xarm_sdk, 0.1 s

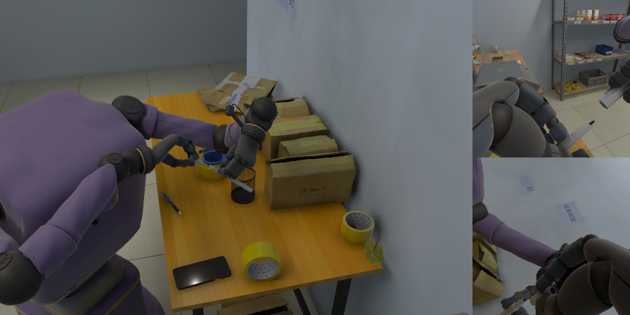R 451 142 327, 57 57 -60, -17 79 59, 0, tips 17 29 105, 26 45 106, 7 45 106. L 514 188 272, -44 -48 -76, -67 73 -7, 2, tips 16 -16 107, 26 -34 98, 7 -34 98. Camera 1017 -539 940, -44 69 -57, 85 53 -1
right.set_servo_cartesian([451.1, 141.7, 326.9, 135.1, 32.9, 163.6])
right.set_gripper_position(0)
right.move_thumb(16.9, 29.3, 105.4)
right.move_index(26.3, 45.0, 106.0)
right.move_middle(7.2, 45.0, 106.0)
left.set_servo_cartesian([514.1, 188.1, 271.5, -174.5, -40.5, -141.0])
left.set_gripper_position(23)
left.move_thumb(15.8, -16.2, 107.5)
left.move_index(26.3, -34.0, 98.4)
left.move_middle(7.2, -34.0, 98.4)

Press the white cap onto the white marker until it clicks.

right.set_servo_cartesian([451.6, 150.9, 322.4, 137.2, 33.3, 163.3])
right.move_thumb(18.8, 43.8, 100.0)
right.move_index(26.3, 34.9, 100.7)
right.move_middle(7.2, 39.4, 103.7)
left.set_servo_cartesian([514.1, 188.0, 271.6, -174.5, -40.5, -141.0])
left.set_gripper_position(0)
left.move_thumb(16.1, -40.2, 102.2)
left.move_index(26.3, -27.5, 93.8)
left.move_middle(7.2, -26.0, 92.8)
